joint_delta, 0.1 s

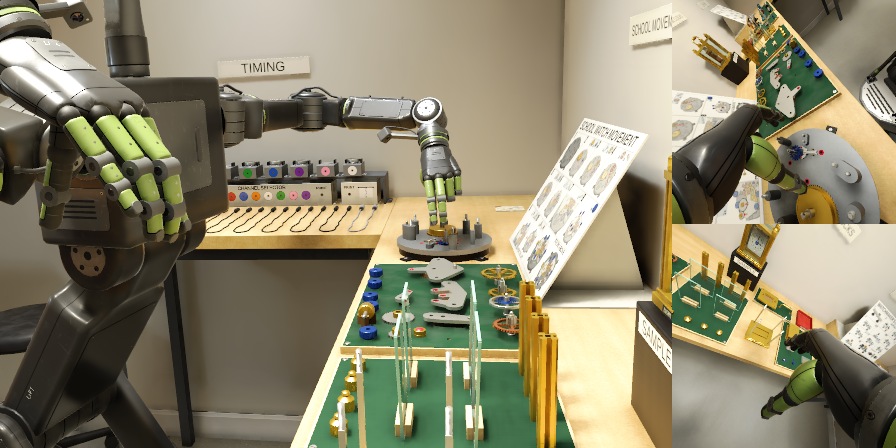R joints -16 79 58 115 86 -97 16, 349 -457 254, 0 0 -100, 100 0 0, 96, tips 15 -12 123, 21 106 124, 4 106 125, -13 107 122, -28 104 102. L joints 82 85 -86 91 126 -69 -76, 415 411 78, 9 -2 -100, -29 96 -5, 96, tips 15 12 123, 24 -105 124, 6 -104 125, -9 -40 65, -21 -39 59. Torso joints 429. Base. Camera 683 -835 344, -36 91 -21, 93 35 -5

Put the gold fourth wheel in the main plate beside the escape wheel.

L500500500501500500501500t500496501i500502501m500501500r500500500l499500499 B500500500
